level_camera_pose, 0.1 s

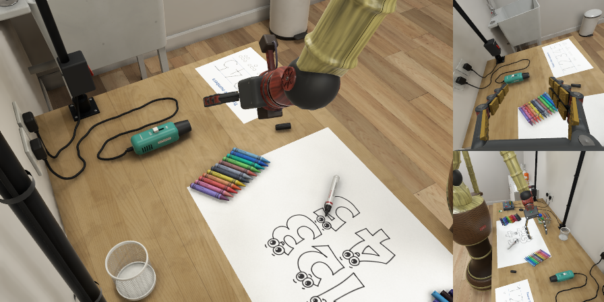R -13 586 668, -43 65 63, 90 23 38, 95. Camera 835, -3 74 67, 100 4 0
R497646417457565563590523538095

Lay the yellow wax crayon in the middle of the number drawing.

R495662415447567551578514562055
